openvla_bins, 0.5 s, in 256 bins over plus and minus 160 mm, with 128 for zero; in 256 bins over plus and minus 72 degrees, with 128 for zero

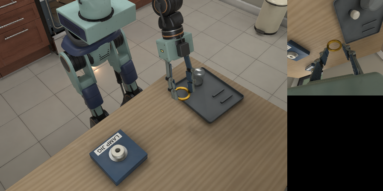R 130 -20 815, 22 87 44, 86 -39 33, 56. Base. Camera 729, -1 -66 -75

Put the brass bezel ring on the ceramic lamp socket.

57 170 82 129 138 140 95 128 128 128
